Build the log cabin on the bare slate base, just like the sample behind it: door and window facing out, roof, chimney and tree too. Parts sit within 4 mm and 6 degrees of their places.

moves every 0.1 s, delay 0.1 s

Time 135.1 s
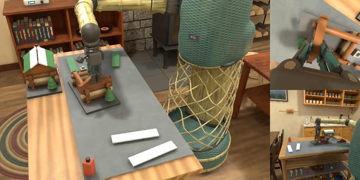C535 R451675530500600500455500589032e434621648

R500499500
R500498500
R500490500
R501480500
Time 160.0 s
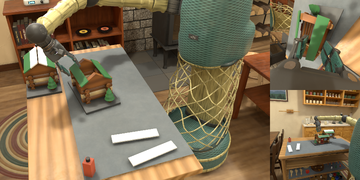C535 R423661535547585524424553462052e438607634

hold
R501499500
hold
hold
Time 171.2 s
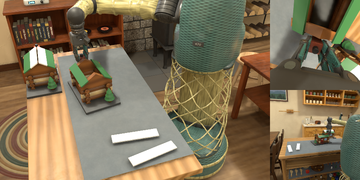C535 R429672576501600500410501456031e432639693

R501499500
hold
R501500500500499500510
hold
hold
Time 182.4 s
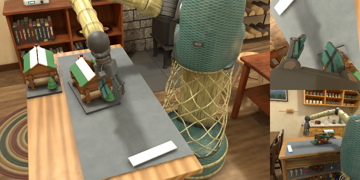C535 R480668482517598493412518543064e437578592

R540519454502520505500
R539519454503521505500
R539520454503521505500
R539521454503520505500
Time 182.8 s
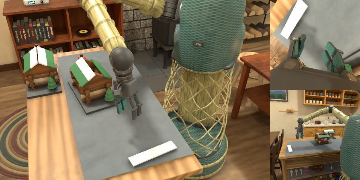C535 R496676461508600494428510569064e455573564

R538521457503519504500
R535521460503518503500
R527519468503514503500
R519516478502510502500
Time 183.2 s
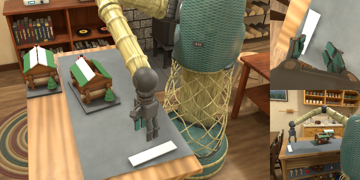C535 R512684442501600499450502586064e474577542

R510511489500505501500
R503504496500502500500
hold
hold
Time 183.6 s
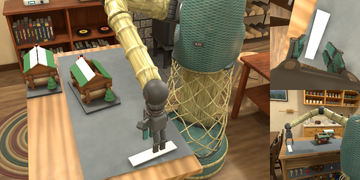C535 R515688437500600501456499590064e478580538

hold
R500509501499500500500
R500519500
R500524500
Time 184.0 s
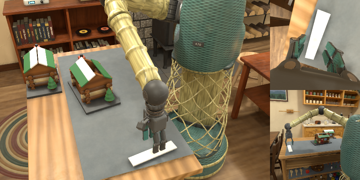C535 R515690437500600500456500590064e478580538

R500522500
R500517500
R500511500
R500505500
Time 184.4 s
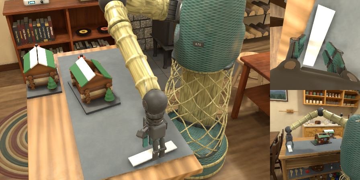C535 R515700437500600500456500590064e478586536

R500502500500500500472
hold
hold
hold
hold
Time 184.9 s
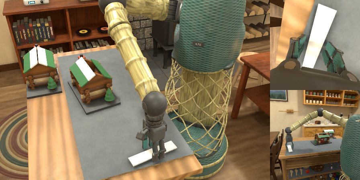C535 R515701437500600500456500590064e478586536

hold
hold
hold
R500498501
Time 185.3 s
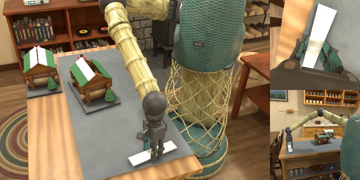C535 R515701437500600500456500590043e478586536

R499492503500498500500
R496485508500497501490
R489478520502493502500
R482475532503488502500
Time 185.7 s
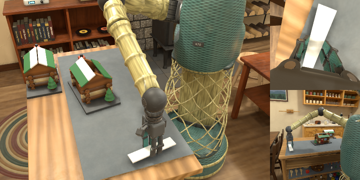C535 R513695442499600501451499587043e475581540

R477475542504483502500
R473475549505481503500
R472476551505480504500
R471478552505480505500
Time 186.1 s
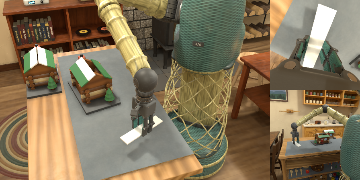C535 R504685459494600504432493573043e466574552

R471479552505480505500
R471480552505480505500
R470481552504479506500
R470481553503479506500
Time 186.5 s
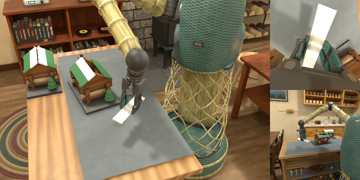C535 R490676485484598507412482544043e453563577

R470481553503480506500
R471482552503480506500
R470483553503479507500
R470484553502479507500e478501564
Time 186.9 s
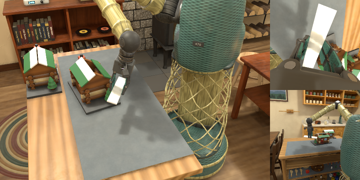C535 R479669506475597504405474518043e447559595

R470484552501480507500
R469485552500480507500
R470487549500481506500
R473489546500482506500
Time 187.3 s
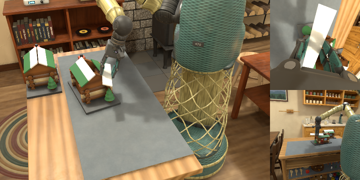C535 R465662532465593493408464485043e435564636

R476492540500484506500
R479495533500487505500e486543560
R480497530500488504500
R483501524500490503500e489556545
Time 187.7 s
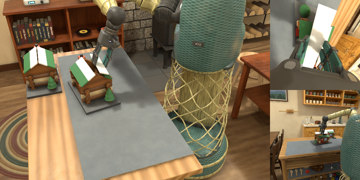C535 R455659548462591483416458466043e430585665

R487506516499493503500e490557530
R491507508500496502500e493543517
hold
hold
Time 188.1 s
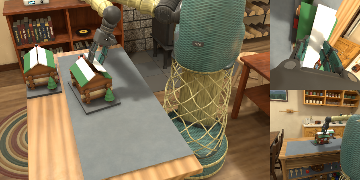C535 R451662552461590480419456460043e427602674

hold
hold
hold
R499504499
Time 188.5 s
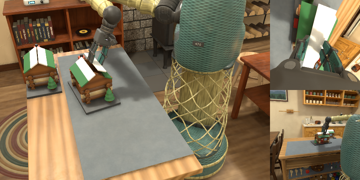C535 R451662552461590480419456460043e427602674

R497508498e497511501
R496508498e497514500
R496507498e497511501
R498505498e498508499
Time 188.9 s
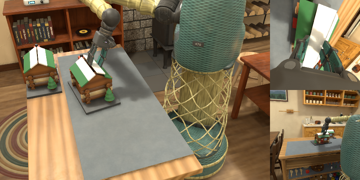C535 R449665552461590480419456460043e426606673

R499504498e498507500
R499503499e499506500
Re499506500
R501501500
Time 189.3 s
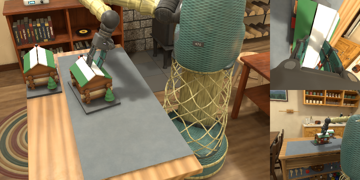C535 R449666551461590480420456460043e425609673

Re499507500
R501501500
hold
hold
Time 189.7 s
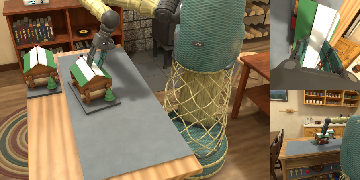C535 R449666551461590480419456460043e425610673

R500501500499500500510
R500501500499500500508
hold
hold
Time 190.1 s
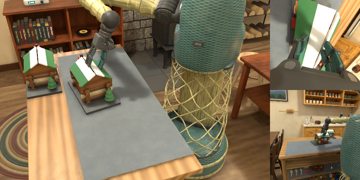C535 R449667552461590480419456460051e425611673

R501498499
R504492501
R508483504e501498500
R513471506501500499500e500498500
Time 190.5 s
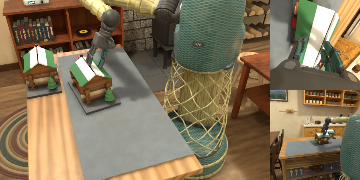C535 R451663552461590480419456461051e425611674

R518464509502500497540
R529463516506500490540
R540466523509500483540e502490496
R545477525511500480540e500494497
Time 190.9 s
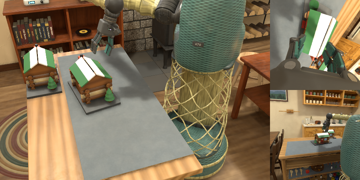C535 R463647559474596486414471458088e426607673

R544489525512500479524e500496498
R535496519510500483500
R523499513507500489500
R512499506504500494500
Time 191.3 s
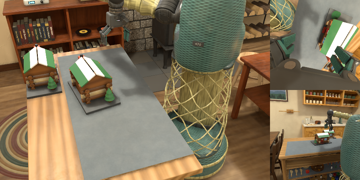C535 R478644567498600499410497456112e426606673

hold
R501500500
hold
R501500500
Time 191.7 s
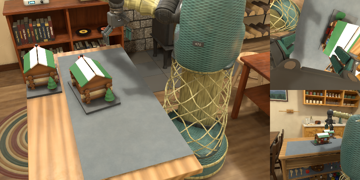C535 R479644568500600500410500456112e426606673

hold
hold
hold
hold
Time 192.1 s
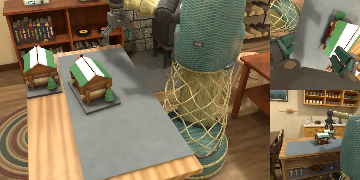C535 R479644568500600500410500456112e426606673

hold
hold
hold
hold
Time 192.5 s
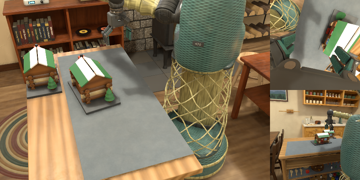C535 R479644568500600500410500456112e426606673

done
